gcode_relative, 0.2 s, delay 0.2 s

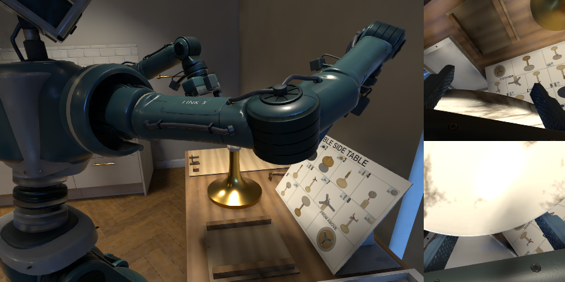R 330 -551 376, -1 39 -92, 100 1 -1, 101. L 333 -265 384, -1 -39 -92, 100 -3 0, 102. Base. Camera -228 -621 559, 79 51 -35, 53 -84 -4

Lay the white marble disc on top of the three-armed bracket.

T1 G91 G1 X-0.5 Y-0.3 Z-0.3 A0.0 B0.0 C0.0 S100.1
T2 G91 G1 X0.0 Y0.0 Z0.0 A0.0 B0.0 C0.0 S99.9
